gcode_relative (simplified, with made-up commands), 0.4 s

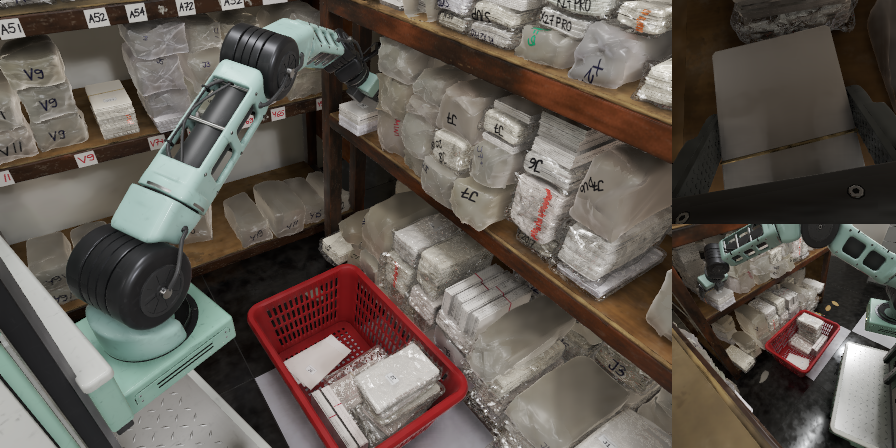R 1004 37 610, 67 -15 -73, -22 -97 0, 87. Camera 81 -621 1108, 58 52 -63, 66 -75 0

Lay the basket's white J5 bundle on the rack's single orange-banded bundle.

G91 G1 X0.3 Y0.5 Z-1.4 A0.0 B0.0 C0.0 S110.0
